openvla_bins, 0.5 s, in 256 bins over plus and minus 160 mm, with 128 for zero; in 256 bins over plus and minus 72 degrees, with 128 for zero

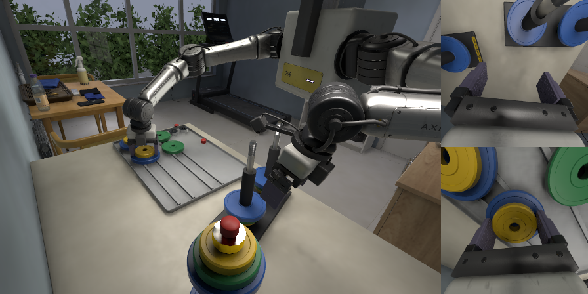R -290 11 853, -8 78 62, 99 -3 17, 76. L 128 77 441, -23 75 62, 70 -31 64, 94. Base. Camera 479, 6 -88 -48

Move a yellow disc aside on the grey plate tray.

148 109 93 129 116 121 178 128 128 128 128 128 128 255 128 128 128
